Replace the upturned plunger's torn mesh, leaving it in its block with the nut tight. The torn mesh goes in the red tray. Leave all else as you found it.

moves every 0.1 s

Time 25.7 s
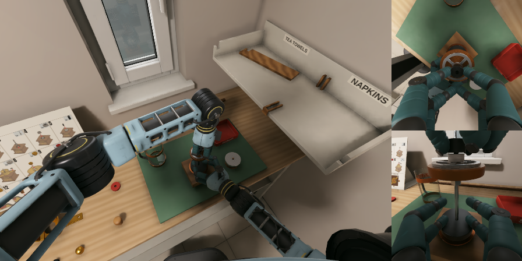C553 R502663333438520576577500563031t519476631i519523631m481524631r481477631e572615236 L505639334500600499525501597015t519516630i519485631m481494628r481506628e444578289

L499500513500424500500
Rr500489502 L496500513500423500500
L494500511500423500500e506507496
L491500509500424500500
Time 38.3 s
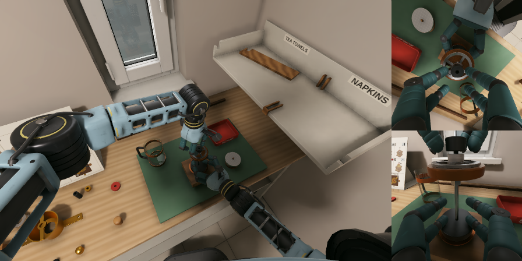C553 R502663333438520576577500563031t519476631i519523631m481524631r481476631e572614236 L497638337501600501446501416027t518522631i519478631m481479631r481522631e436567293

L499502500i500511500m500510501r500489500
Lt500494500m500510500r500493500
L499501500500498500500t500499500i500505500m500506500r500495500
Rm500504502r500495502 L498501499500488500500t500496499i500504499m500503499r500498499
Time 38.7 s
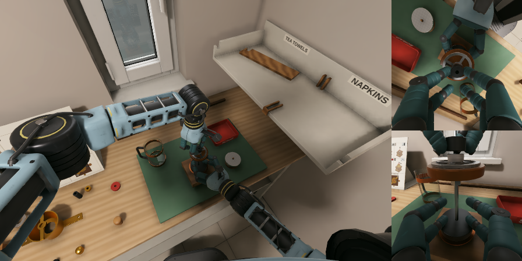C553 R502663333438520576577500563031t519476631i519523631m481524631r481476631e572614236 L497638337501600501446501416017t518517632i519484632m481487631r481514631e436567293

L498501497500474500500t500492497i500510496m500507497r500492497
L497501494500455500500t500488495i500516493m500513494r500486494
L498501491500440500500t500488495i500517492m500513494r500487494
L499501489500430500500t500488495i500518492m500510495r500490495e494509497
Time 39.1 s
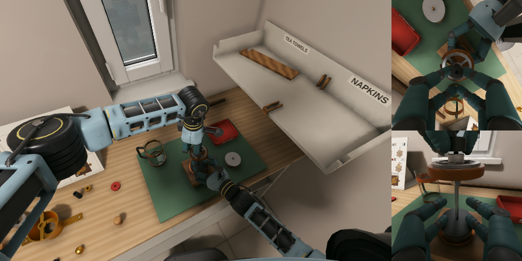C553 R502663333438520576577500563031t519476631i519523631m481524632r481476632e572614236 L496638335500600501485501401015t518516631i519484631m481494628r481506628e434568293

L502500489500425500500t500488496e496511496
Rm500504500r500495501 L504500490500423499500
L507500491500423499500
L508500492500423499500
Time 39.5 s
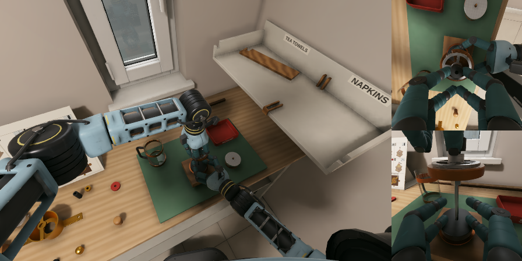C553 R502663333438520576577500563031t519476631i519523631m481524631r481476632e572614236 L497638332500600501565501424015t518515631i519484631m481494628r481506628e433571292

L510500494500423500500
Rr500494500 L511501497500423500500
L512500500500424500500
L512500502500424499500
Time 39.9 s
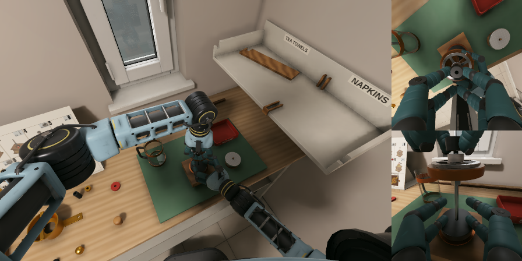C553 R502663333438520576577500564031t519476631i519523631m481524631r481476631e572614236 L501638330499600500600501501015t518515631i519484631m481494628r481506628e436574291

Rr500495501 L511500505500424499500
L510500507500423500500e517509495
L508500509500423500500
L506501510500423500500
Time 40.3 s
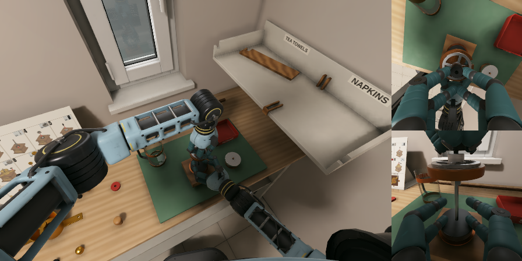C553 R502663333438520576577500563031t519476631i519523631m481524631r481476631e572614236 L504638332499600499564501577015t518515631i519484631m481494628r481506628e442577290

L504501511500424500500
L501501512501424500500
L499500513501424500500
L496500512500423500500
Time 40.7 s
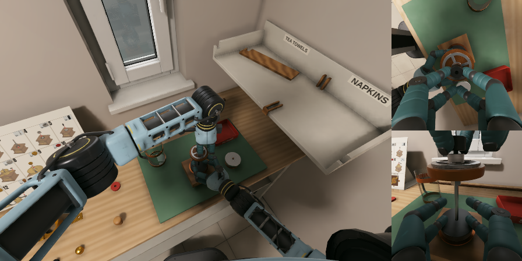C553 R502663333438520576577500563031t519476631i519523631m481524631r481476631e572615236 L505638335500600499483501598015t518515631i519484631m481494628r481506628e446578289

L493500511500423500500
L491500509500423500500
L489501508500424500500e499510495
Rr500496502 L488501506500424500500e497512494
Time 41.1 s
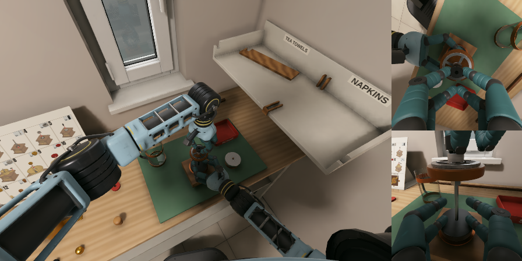C553 R502663333438520576577500563031t519476631i519523631m481524631r481476631e572614236 L503638339500600499413501550015t518515631i519484631m481494628r481506628e446580288

L488501503500426500500e496514493
L489500501500435500500
Rm500504501 L491500500500449500500
L494499500500468500500
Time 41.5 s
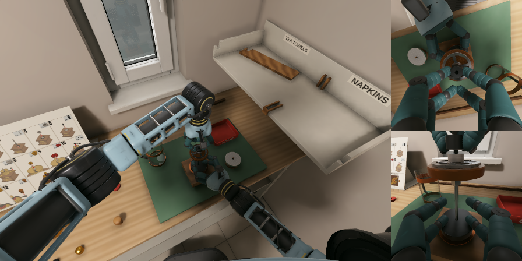C553 R502663333438520576577500564031t519476631i519523631m481524631r481476631e572614236 L500638339501600500403501477015t518515631i519484631m481494628r481506628e445584286

L497498500
Rr500495501 L499496500
L500495501
Rm500503501 L499494501
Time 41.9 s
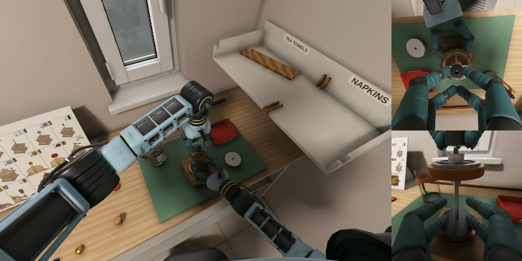C553 R502663333438520576577500564031t519476631i519523631m481524631r481476631e572614237 L499637339501600500407501463015t518515631i519484631m481494628r481506628e444584286

L499493501500500500500
hold
Rr500495500 L500497501
hold
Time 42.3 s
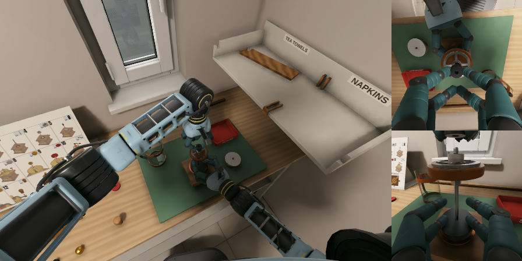C553 R502663333438520576577500564031t519476631i519523631m481524631r481476631e572614236 L499635339501600500407501463015t518515631i519484631m481494628r481506628e444584286

hold
hold
R501504498 L499496501t501489496i499519492
R504498494r500496501 L497491502500501500500
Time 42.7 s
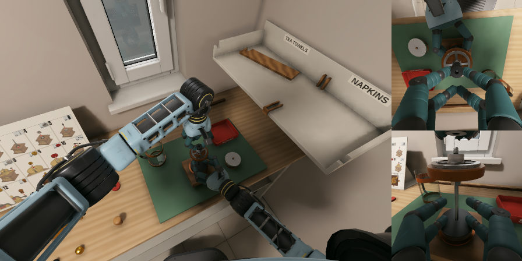C553 R502663333438521576577500563031t519476631i519523631m481524631r481476631e572614236 L499634339501600500407501463015t519515631i519484631m481494628r481506628e444584286

R511493485 L490487506503508502500
R518488473498500499500 L482487509506517503500
R518480459494500495500m500501500r500499501 L473486513509526505500
R513472450490501491500t500505500i500495500m500494499r500505500 L466485516511533506500
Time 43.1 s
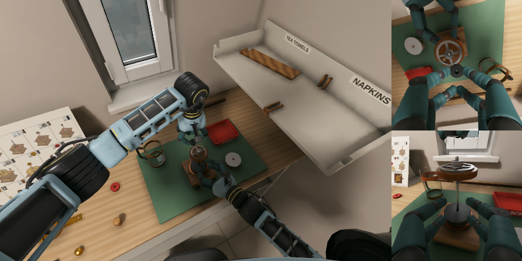C553 R507659323439527575578500563031t519476631i519523631m481526632r481472632e579611228 L493629342498600507402499482015t519515631i519484631m481494628r481506628e439582286

R501462450485501487500m500493499r500506499 L460485519513537506500
R491453457482501485500t500505500m500493499r500507499 L458486521513539507500
R482447472479500484500t500501500m500498499r500504499e522490511 L457486522513539507500
R477444486478500483500t500506498i500489497m500489497r500512497e506507533 L457487522513539507500
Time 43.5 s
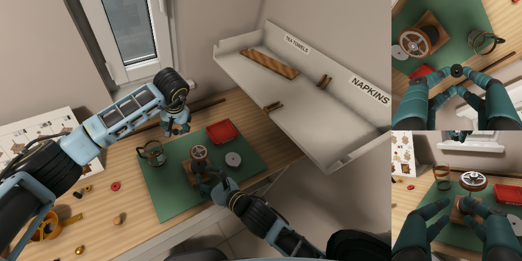C553 R505645312447551568578500562021t519481631i519518631m481520631r481479631e588604221 L480625350497597523404491525015t519515631i519484631m481494628r481506628e427580287

R474441500478499482500t500501500i500499500m500498500r500503500 L458486522513538507500
R471441508478499482500t500506498i500491497m500491497r500508497 L459487521513538507500
R471444515477498482500t500498501i500504501m500503501r500498501 L462487519512535506500
R474452519478496482500 L466488516511530505500
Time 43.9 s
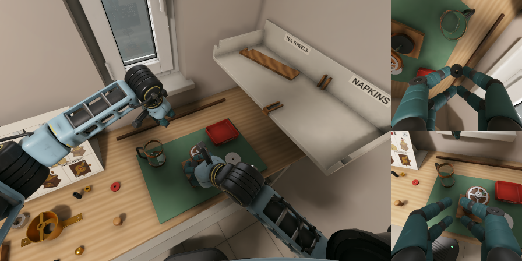C553 R497628314459575552578500562013t519484630i519514630m481515630r481485630e578613239 L467620357503593537423479560015t519515631i519484631m481494628r481506628e413576284

R481465524482490484500m500504502 L475491512508522504500
R489480529488482487500 L483494508506515503500
R500499534492476490500 L492497504503509502500
R509513536494474492500 L498498501
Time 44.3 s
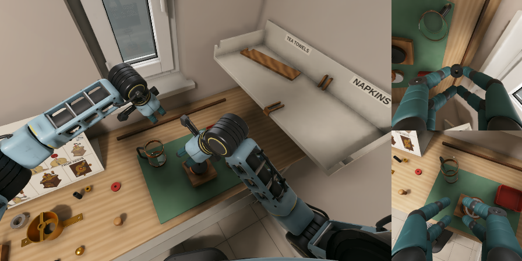C553 R494622322464587534568499574019t519482631i519517631m481518631r481482631e564615261 L462619360507591541435473571015t519515631i519484631m481494628r481506628e407575281

R514521535495475494500
R514522531496479496500
R511518523498484497500
R507512515499490498500
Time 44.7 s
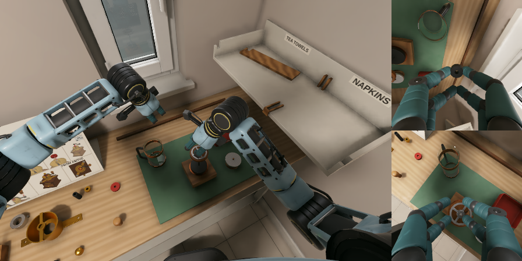C553 R497630333462591519545500589019t519482631i519517631m481518631r481482631e565611270 L462619360507591541436472572015t519515631i519484631m481494628r481506628e406575281

R503506507
R502503502500498500500
hold
hold
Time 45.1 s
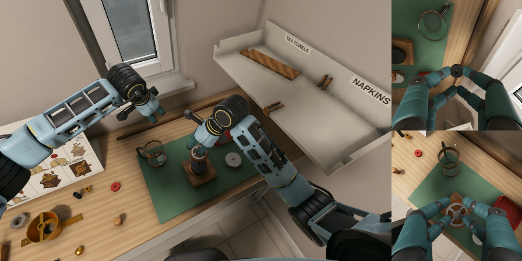C553 R498631335462591518542500591019t519482631i519517631m481518631r481482631e566610272 L462619360507591541436472572015t519515631i519484631m481494628r481506628e406575281

hold
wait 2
L501499498
L501499497
Lt499489496i501519491
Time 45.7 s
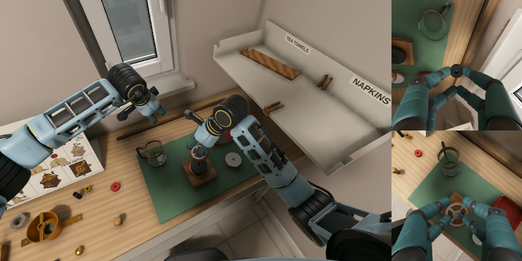C553 R498631335462591518542500591019t519482631i519517631m481518631r481482631e566610272 L462618360507591541436472572015t519515631i519484631m481494628r481506628e406575281

hold
hold
R500501499500499500500
R500504499500497501500
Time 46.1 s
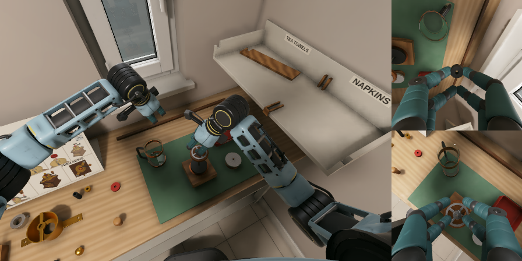C553 R498631335462591518542500591019t519482631i519517631m481518631r481482631e566610272 L462619360507591541436472572015t518515631i519485631m481494628r481506628e406575281

R500508499501496501500
R500511499501495502500
R500513499
R500514499
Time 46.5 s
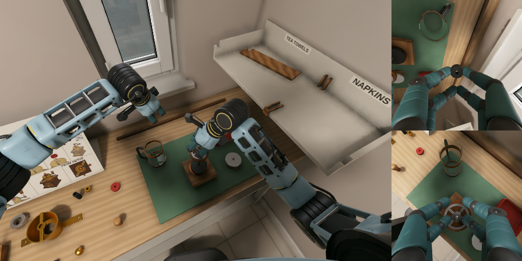C553 R498635335460590516537500593019t519482631i519517631m481518631r481482631e567611271 L462619360507591541436472572015t518515631i519485631m481494628r481506628e406575281

R500513499500499500500
R500512499
hold
hold
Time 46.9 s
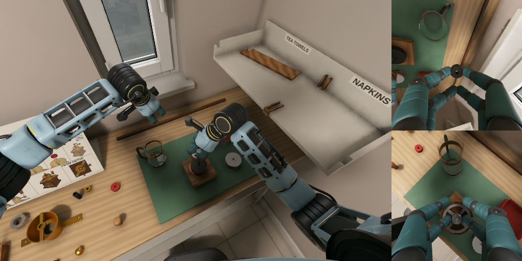C553 R498638335460590516537500593019t519482631i519517631m481518631r481482631e567611270 L462619360507591541436472572015t518515631i519485631m481494628r481506628e406575281

hold
Rt500505500i500495500m500495500r500504500
R500501499
Rt500505500m500495500r500504500
Rt500505500i500495500m500501500r500499500
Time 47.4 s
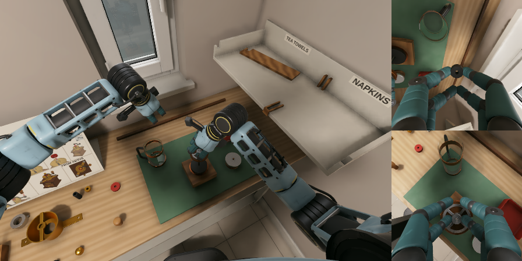C553 R498638335460590516537500593011t519487631i519513631m481516631r481484631e567611270 L462619360507591541436472572015t518515631i519485631m481494628r481506628e406575281

Rt500505500i500495500m500501500
R500501499t500505500
Rt500505500i500495500
Rt500505500i500495500
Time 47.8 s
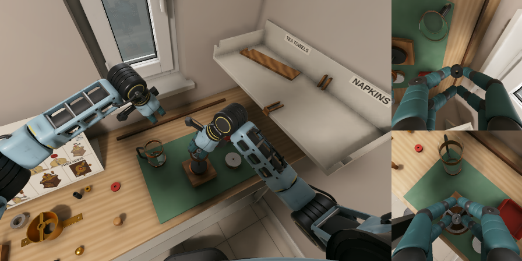C553 R498638335460590516537500593000t519492631i519509631m481516631r481483631e567611270 L462619360507591541436472572015t518515631i519485631m481494628r481506628e406575281

Rt500502500i500497500m500499500
Rt500502498i500496497m500494498r500505498
Rt500502498i500496497
Rr500505499
Rt500503499i500496498m500494498r500505499
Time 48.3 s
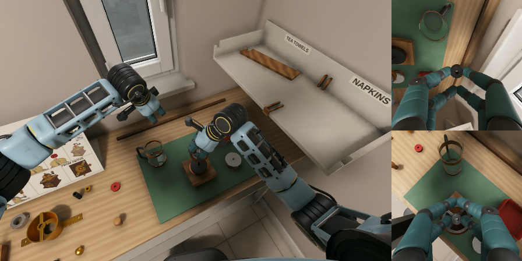C553 R498638335460590516537500593000t519494630i519507630m481515631r481484630e567611270 L462619360507591541436472572015t518515631i519485631m481494628r481506628e406575281

Ri500496499
Rm500494499
Rr500505499
hold
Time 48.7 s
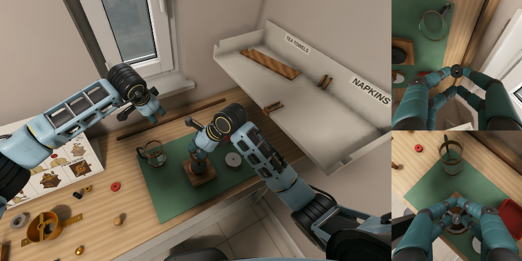C553 R498638335460590516537500593000t519494630i519507631m481515631r481484631e567611270 L462619360507591541436472572015t518515631i519485631m481494628r481506628e406575281

hold
hold
hold
hold
hold
hold
hold
hold
Rt500502499
hold
hold
hold
Ri500497498
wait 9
R500496499
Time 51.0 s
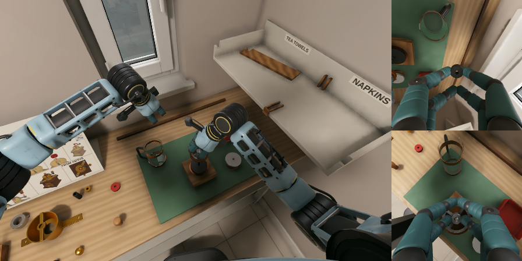C553 R498638335460590516537500593000t519494630i519507630m481515631r481483631e567611270 L462619360507591541436472572015t518515631i519485631m481494628r481506628e406575281

R500491499
R499482499
R497476497
R487479493500502500500
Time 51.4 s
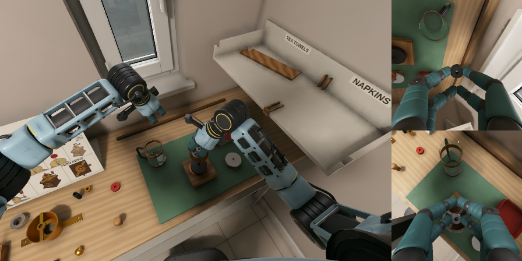C553 R498634335460590516537500593000t519494630i519507630m481515631r481484631e567611271 L462619360507591541436472572015t518515631i519485631m481494628r481506628e406575281

R475489488500505500500
R460500482500507500500
R450510478500509500500
R449523477500509501500
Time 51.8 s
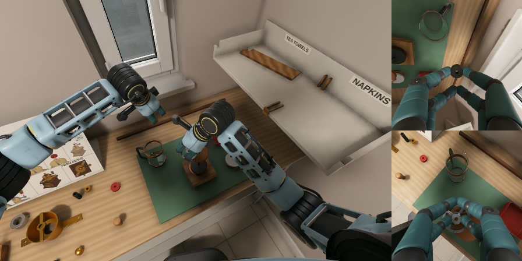C553 R487633330461590519543500590000t519494630i519507630m481515631r481484631e559612271 L462619360507591541436472572015t518515631i519485631m481494628r481506628e406575281

R454536479500508501500
R464549482501506501500
R474558484501505500500e490505484
R482562484501507500500
